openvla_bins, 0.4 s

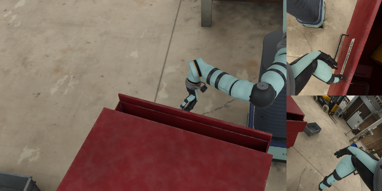R 351 -480 1575, 12 61 78, -97 -10 23, 81, tips 13 -10 103, 18 89 104, 3 90 105. L 171 63 1612, -58 81 10, -48 -24 -85, 29, tips 12 -19 104, 17 -61 105, 3 -61 105. Camera 1471, -12 -61 -78

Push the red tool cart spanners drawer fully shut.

128 128 128 128 128 128 255 128 128 128 128 128 128 128 128 128 110 164 102 128 128 128 112 128 129 128 128 128 128 128 128 128
